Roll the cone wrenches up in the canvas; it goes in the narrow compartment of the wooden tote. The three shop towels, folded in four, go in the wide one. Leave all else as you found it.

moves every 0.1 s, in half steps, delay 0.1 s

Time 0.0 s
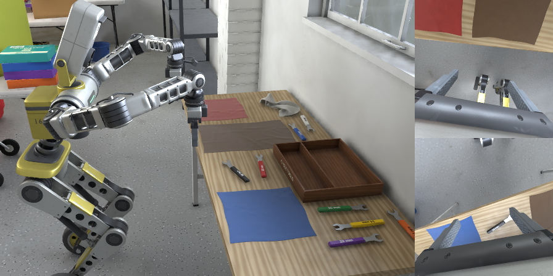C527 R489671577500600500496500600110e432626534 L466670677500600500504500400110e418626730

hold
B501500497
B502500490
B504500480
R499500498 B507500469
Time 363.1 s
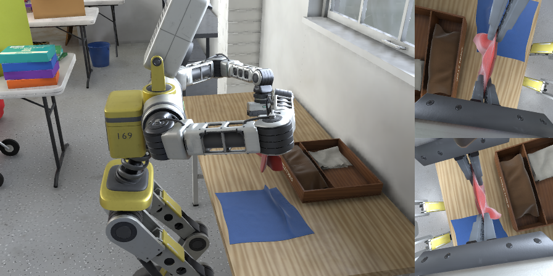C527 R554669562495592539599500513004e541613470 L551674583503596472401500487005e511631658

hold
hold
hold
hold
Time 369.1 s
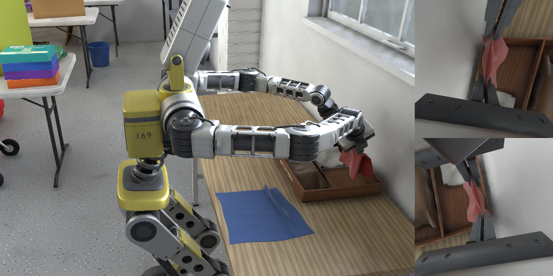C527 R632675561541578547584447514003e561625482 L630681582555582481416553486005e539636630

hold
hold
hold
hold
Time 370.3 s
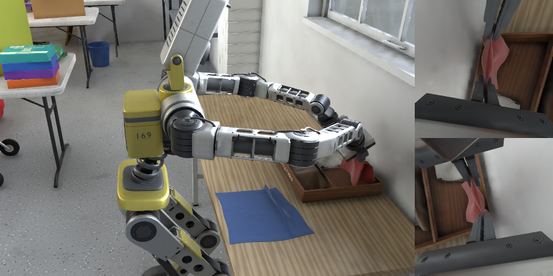C527 R636684561546575548580442514003e561630484 L634690582559579482419558487005e539640628

R538504507502500487500 L535504506502500485500
R537504505502502487500 L535504506502500487500
R535500504503502489500 L535500506503500489500
R533500505501500489500 L533500506501498489500
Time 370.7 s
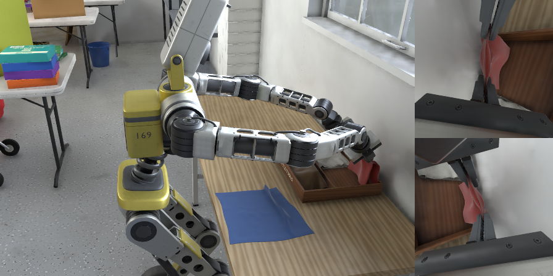C527 R644684562553570549575435512003e561633489 L642690583566573483425565488005e540642623

R533500505501500489500 L531500505501498489500
R529500506501500491500 L529500506501500491500
R518500503
L505500503501500497500
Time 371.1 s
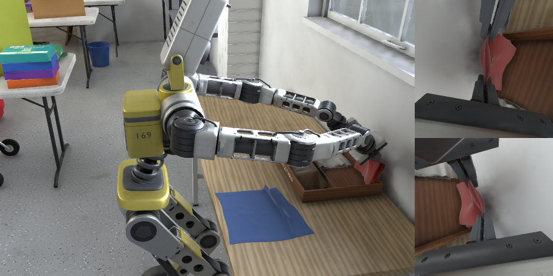C527 R649684563556567549571431512003e561636494 L647690584570569484429569488005e541643617

R502498499499500498500
hold
hold
hold
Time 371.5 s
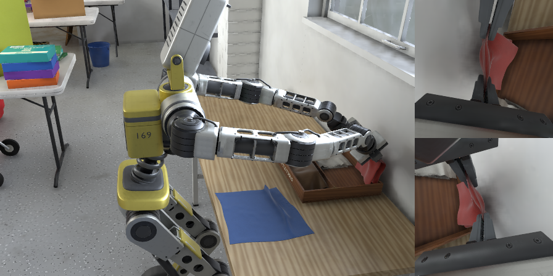C527 R650684563556566549571431512003e561636494 L647690584570569484429570488005e541643618

hold
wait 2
R489504499 L493506498
R479508498 L484512496
R474510496 L480516496
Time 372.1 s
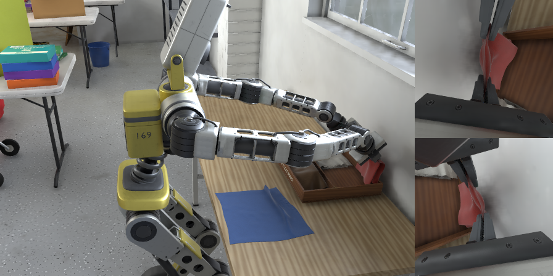C527 R647685563557566549571430512003e561635491 L645691584571569484429570488005e541643620

R474512498501500502500 L480516498499500503500
R476516497499500504500 L482516497499500504500
R478518496500500506500 L484514496499500504500
R479520494500500506500 L484514496500500506500
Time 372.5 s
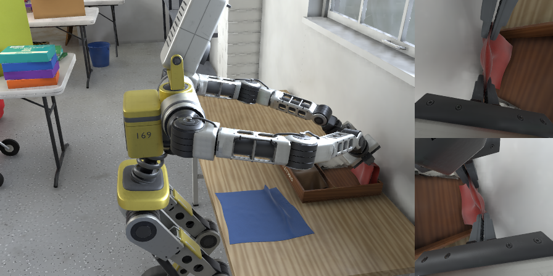C527 R642688562555568549573432512003e561635487 L642695583569571484428568488005e539645623

R480522496498500507500 L485516498498500507500
R480522498499500509500 L487516498499500509500
R480522498499500509500 L487518498499500509500
R482522497499500509500 L488516495499500509500
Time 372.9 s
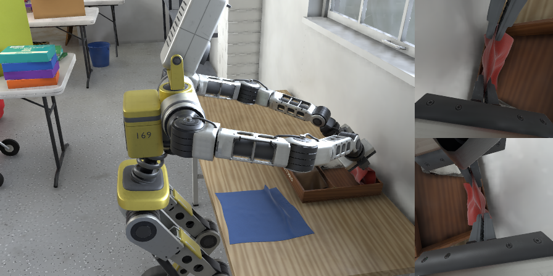C527 R638693562551571548577437513003e561636486 L639698583564575483423563487005e539646623

R482522497499498509500 L487516498497500509500
R484522496499498511500 L487516498497500511500
R484522496497500511500 L487516498499500511500
R483524499497500511500 L487516498499500511500
